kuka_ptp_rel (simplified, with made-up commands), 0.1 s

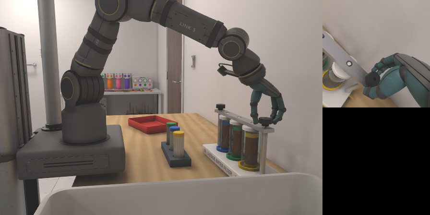R joints 48 26 22 92 16 33 -43, 534 -205 187, -1 0 -100, 100 1 -1, 36, tips 12 14 105, 20 63 105, 6 63 105. Torso joints 582. Base. Camera 144 -812 328, 18 97 -16, 98 -19 0

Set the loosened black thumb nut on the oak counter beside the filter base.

PTP_REL {A1 -10.50, A2 -0.62, A3 -9.77, A4 0.78, A5 -8.57, A6 -0.63, A7 18.62}
GRIP(36.7)
